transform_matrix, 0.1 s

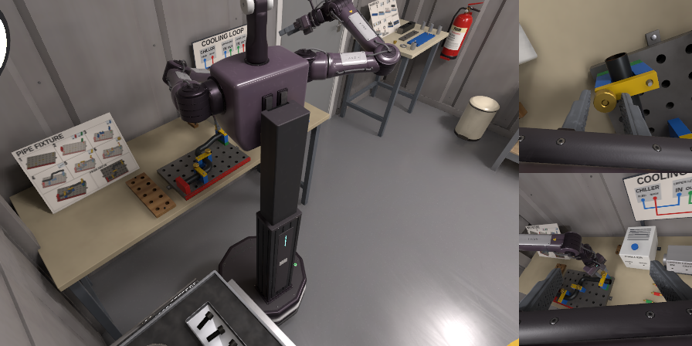R 374 -381 566, 62 61 -50, 51 -79 -33, 110. L 503 -60 115, 0 0 -100, -96 27 0, 37. Base. Camera -759 553 1126, 58 -41 -70, -57 -82 0
right matrix: 0.596 0.511 0.619 0.374 0.048 -0.792 0.608 -0.381 0.801 -0.333 -0.497 0.566; gripper: 0.110
left matrix: -0.273 -0.962 -0.002 0.503 -0.962 0.273 -0.004 -0.060 0.005 0.001 -1.000 0.115; gripper: 0.037
base: 0.000 0.000 0.000

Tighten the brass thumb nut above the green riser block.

right matrix: 0.597 0.511 0.619 0.374 0.049 -0.793 0.608 -0.381 0.801 -0.332 -0.498 0.566
left matrix: -0.067 -0.998 -0.002 0.504 -0.998 0.067 -0.004 -0.061 0.004 0.002 -1.000 0.115
